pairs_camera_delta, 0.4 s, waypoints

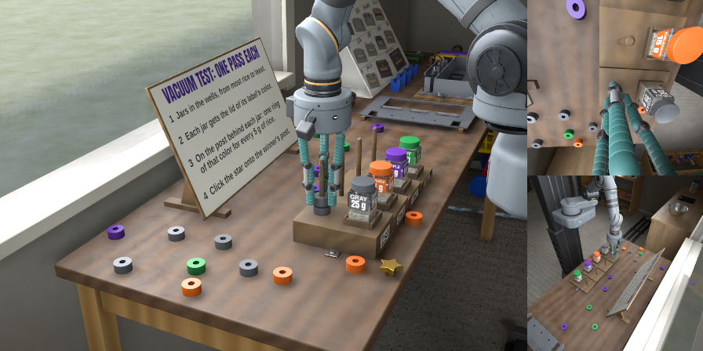R 108 37 1137, 3 91 41, 95 -16 28, 29. Base. Camera 590, -4 -91 -42

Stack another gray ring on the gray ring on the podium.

position x=+1 y=+1 z=+1 rotation rx=+0.2 ry=+0.0 rz=-0.3 grip=+14 | base forward=+0 left=+0 turn_left=+0.0
